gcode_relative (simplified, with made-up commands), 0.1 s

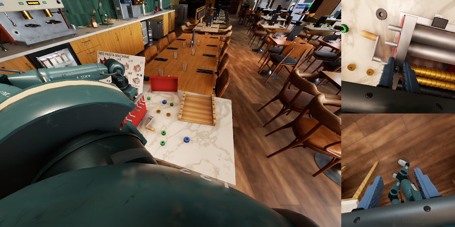R 255 -425 253, -3 0 -100, -82 -57 3, 59. L 215 532 160, 4 0 -100, -49 87 -2, 15. Base. Head 48 46. Camera 83 59 567, 46 52 -72, 75 -66 0

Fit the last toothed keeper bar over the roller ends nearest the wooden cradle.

T2 G91 G1 X-0.9 Y2.2 Z-1.0 A0.0 B0.0 C0.0 S0.1
